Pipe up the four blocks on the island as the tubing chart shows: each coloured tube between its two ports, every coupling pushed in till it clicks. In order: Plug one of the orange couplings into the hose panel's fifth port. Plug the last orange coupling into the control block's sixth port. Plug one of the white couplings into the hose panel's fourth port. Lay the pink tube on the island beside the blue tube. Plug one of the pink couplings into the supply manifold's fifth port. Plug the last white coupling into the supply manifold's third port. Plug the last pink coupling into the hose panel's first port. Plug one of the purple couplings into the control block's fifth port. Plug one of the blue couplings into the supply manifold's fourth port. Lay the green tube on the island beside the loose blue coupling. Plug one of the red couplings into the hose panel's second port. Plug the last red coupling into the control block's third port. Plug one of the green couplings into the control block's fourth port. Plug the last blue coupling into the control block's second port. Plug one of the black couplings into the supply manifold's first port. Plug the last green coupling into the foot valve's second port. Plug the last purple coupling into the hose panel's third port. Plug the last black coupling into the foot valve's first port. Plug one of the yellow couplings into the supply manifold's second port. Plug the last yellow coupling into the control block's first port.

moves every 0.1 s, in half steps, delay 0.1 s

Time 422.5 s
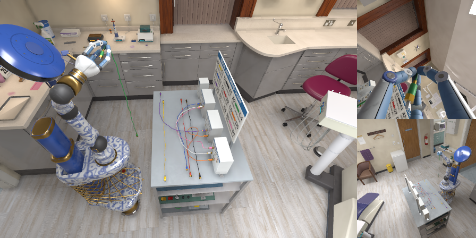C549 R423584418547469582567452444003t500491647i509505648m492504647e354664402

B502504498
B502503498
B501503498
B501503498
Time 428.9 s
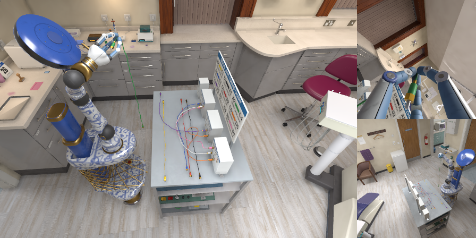C549 R430584436556469577561452437003t500491647i509505648m492504647e361664429

B501501499
B501501499
hold
hold
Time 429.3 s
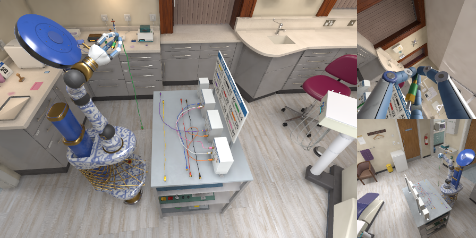C549 R431584437556469577561452437003t500491647i509505648m492504647e361664429

B500502499
B503508495
B507516491
B507517490
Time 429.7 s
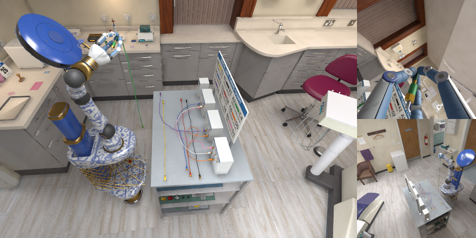C549 R431584438557469576560452436003t500491647i509505648m492504647e362664431

hold
hold
hold
hold
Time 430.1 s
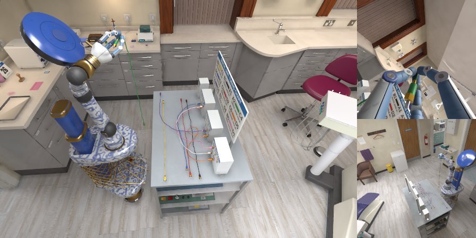C549 R433584440558469575559452435003t500491647i509505648m492504647e363664435

hold
hold
hold
hold
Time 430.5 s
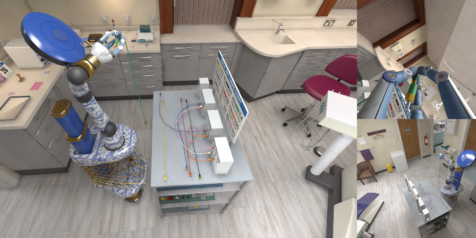C549 R433584441558469576559452435003t500491647i509505648m492504647e363664435

hold
hold
hold
hold
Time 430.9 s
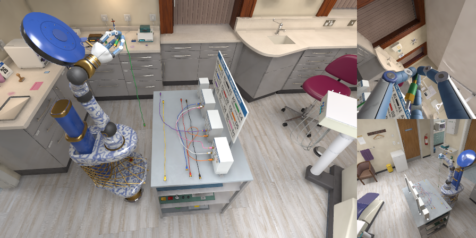C549 R433584441558469576559452435003t500491647i509505648m492504647e363664435

hold
hold
hold
hold
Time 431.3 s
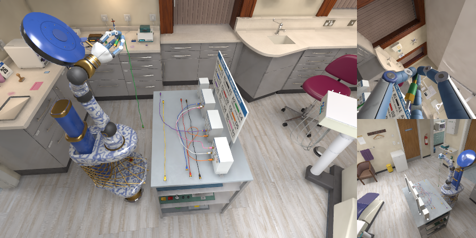C549 R433584441558469576559452435003t500491647i509505648m492504647e363664435

hold
hold
hold
hold
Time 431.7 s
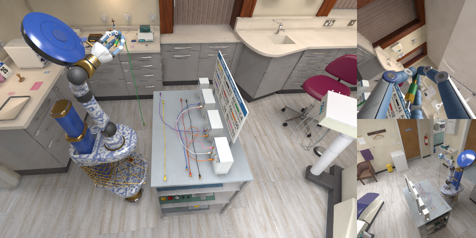C549 R433584441558469576559452435003t500491647i509505648m492504647e363664435

hold
hold
hold
hold
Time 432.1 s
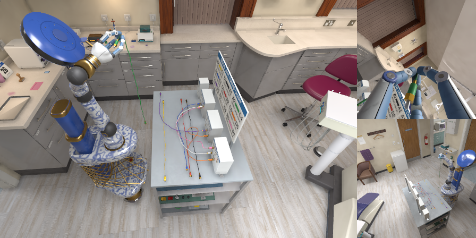C549 R433584441558469576559452435003t500491647i509505648m492504647e363664435

hold
hold
hold
hold
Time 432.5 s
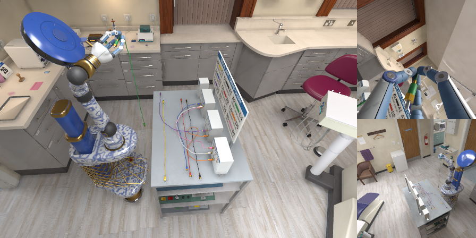C549 R433584441558469576559452435003t500491647i509505648m492504647e363664435

hold
hold
hold
hold
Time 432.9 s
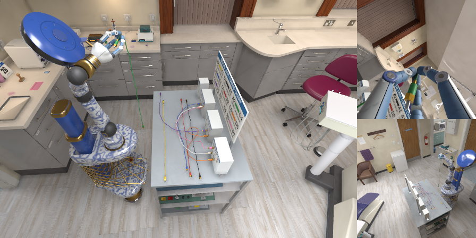C549 R433584441558469576559452435003t500491647i509505648m492504647e363664435

hold
hold
hold
hold
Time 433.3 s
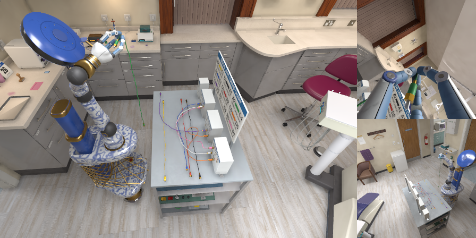C549 R433584441558469576559452435003t500491647i509505648m492504647e363664435

hold
hold
hold
hold
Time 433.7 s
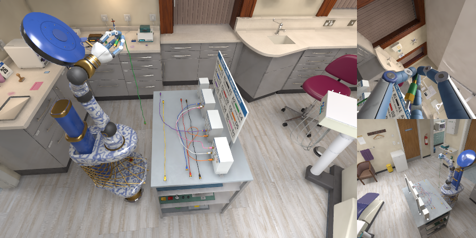C549 R433584441558469576559452435003t500491647i509505648m492504647e363664435

hold
hold
hold
hold
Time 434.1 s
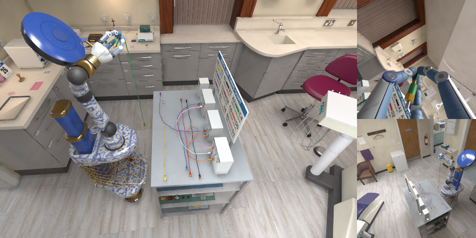C549 R433584441558469576559452435003t500491647i509505648m492504647e363664435

hold
hold
hold
hold
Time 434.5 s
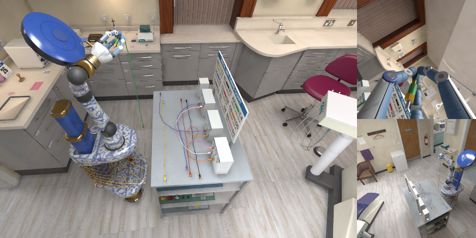C549 R433584441558469576559452435003t500491647i509505648m492504647e363664435

hold
hold
hold
hold
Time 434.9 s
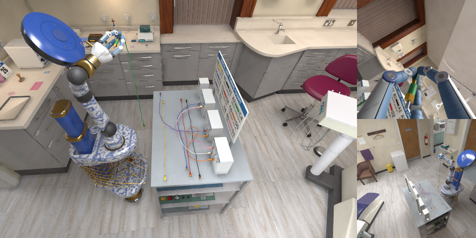C549 R433584441558469576559452435003t500491647i509505648m492504647e363664435

hold
hold
hold
hold
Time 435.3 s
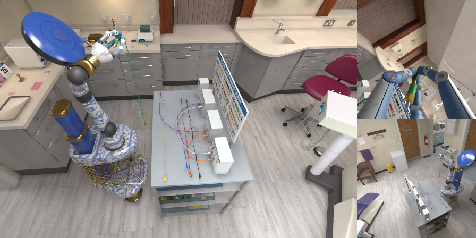C549 R433584441558469576559452435003t500491647i509505648m492504647e363664435

hold
hold
hold
hold
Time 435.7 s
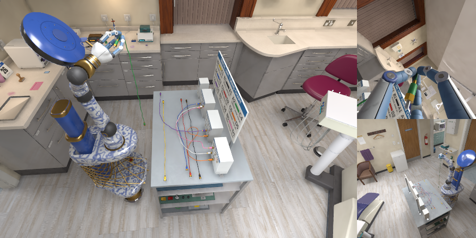C549 R433584441558469576559452435003t500491647i509505648m492504647e363664435

hold
hold
hold
hold
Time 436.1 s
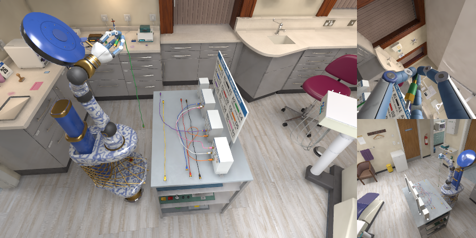C549 R433584441558469576559452435003t500491647i509505648m492504647e363664435

hold
R514502524502500499500
R529504550
R537506566504498498500
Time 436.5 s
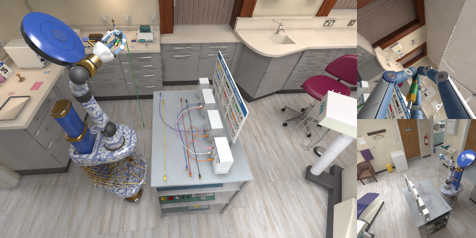C549 R436584446557468575559452435003t500491647i509505648m492504647e361664437

R541506569
R543508573504500498500
R541506574504500498500
R541506574504498498500
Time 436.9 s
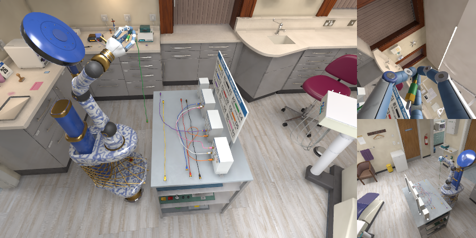C549 R443585460556466575559453435003t500491647i509505648m492504647e358665439

R543506573
R543508574502500499500
R542508571503500496500
R543508573504498498500
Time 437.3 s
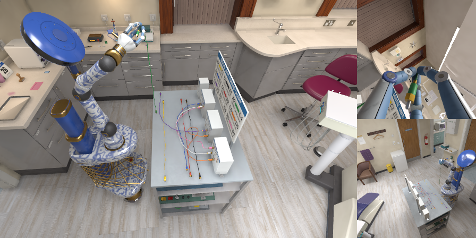C549 R452587475555464575559453434003t500491647i509505648m492504647e359665440

R544508572504498498500
R543506573504500498500
R542506571504500498500
R542506571504498498500
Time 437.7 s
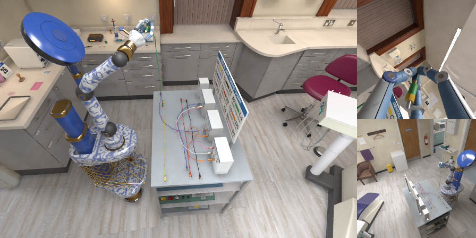C549 R460588491553461575559454434003t500491647i509505648m492504647e364664440

R543508573504498498500
R543508573504498498500
R541508574504498498500
R544508572504500498500
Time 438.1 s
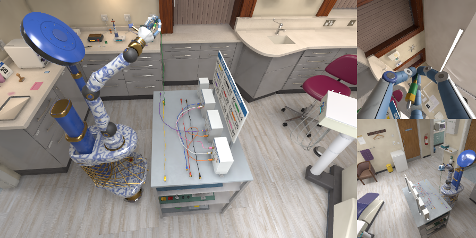C549 R469589507551459575560455434003t500491647i509505648m492504647e373663440

R543508570503500496500
R541518565501498497500
R539530552500496500500
R531542527497496504500
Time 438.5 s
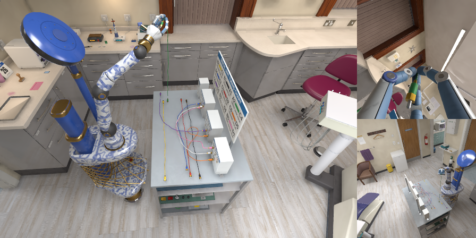C549 R478593521550457575560455434003t500491647i509505648m492504647e386664441

R522552505494496505500
R513556487491496504500
R512558479489496505500
R509560469490496507500
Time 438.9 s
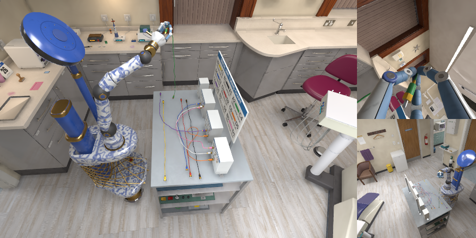C549 R482606521549463579564453439003t500491647i509505648m492504647e386664441

R508560458488496508500
R507560445487496509500
R507560437487496509500
R505558424486496507500
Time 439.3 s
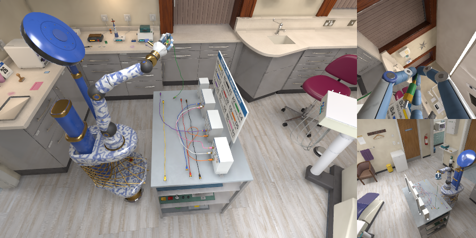C549 R484617512549471582567452444003t500491647i509505648m492504647e381664440

R504558413486496507500
R503556407484496508500
R502556405484496508500
R504556404484496508500
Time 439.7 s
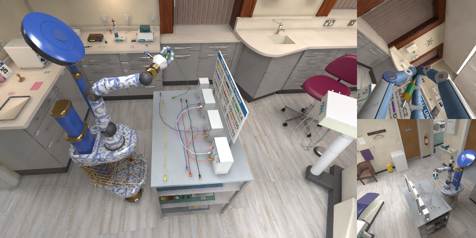C549 R485630494548482586571450450003t500491647i509505648m492504647e377663438

R504554404485496510500
R504556404485496510500
R504558404484496508500
R504558404484494508500
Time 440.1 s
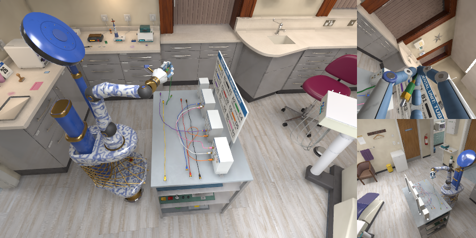C549 R485644471547496588575449458003t500491647i509505648m492504647e380663436

R505558406485494510500
R507562405487496509500
R506566408486496507500
R506568412486496507500
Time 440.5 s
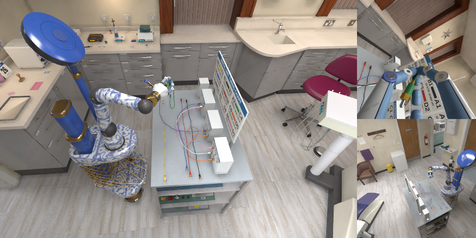C549 R486655453544505589579450464003t500491647i509505648m492504647e385664432

R507572414486496507500
R507576419486496507500
R509580422487498506500e538514459
R509582424487498506500
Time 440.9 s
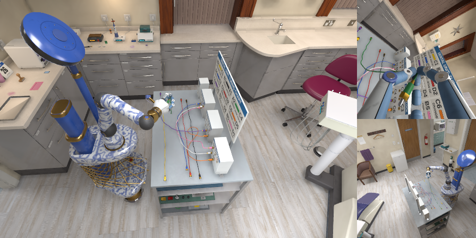C549 R487671435542516590582450471003t500491647i509504648m492504647e394666426

R508584425487498506500
R508586431489498505500
R508588431489498505500
R508588431489498505500
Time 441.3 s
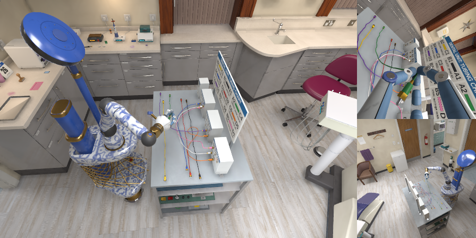C549 R489689420540524589584451476003t500491647i509505648m492504647e401670417

R509588433489498505500
R508588434489498505500
R508586434489498505500
R508586434489498505500
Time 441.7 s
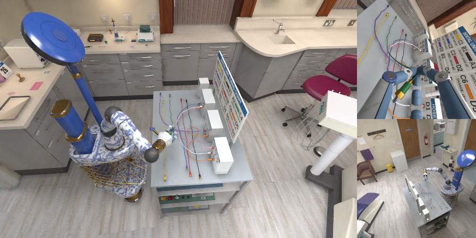C549 R491711403537533587586453481003t500491647i509505648m492504647e412678406

R509588433489498505500
R509586437488500504500
R507584443490500503500
R506578448493500504500
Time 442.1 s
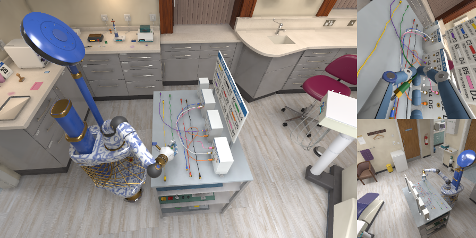C549 R493727391535539585587454485003t500491647i509505648m492504647e417686398

R507576454493500504500
R506568466493500504500
R504564471495500503500
R505562473496500502500
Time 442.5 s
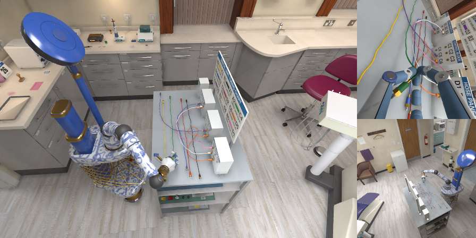C549 R494745381533544583589455488003t500491647i509505648m492504647e423697389

R506558475496500500500
R505556478496502500500
R504548480496502502500
R501530488e512518496
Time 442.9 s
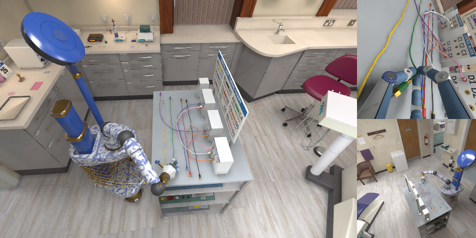C549 R495756377534546582589455488003t500491647i510505648m492504647e425703386

R501510497498500501500
R501500502
hold
hold
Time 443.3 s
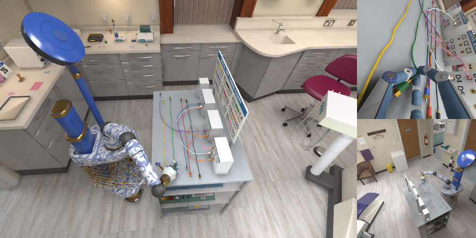C549 R496758376533547582589456489003t500491647i510505648m492504647e427705386

hold
hold
hold
hold
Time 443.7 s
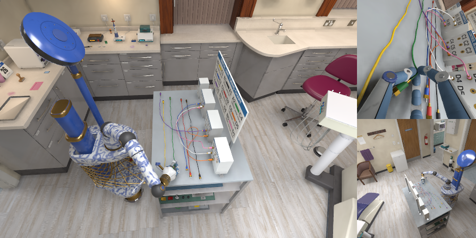C549 R496758376533547582589456489003t500491647i510505648m492504647e427705386

hold
hold
hold
hold
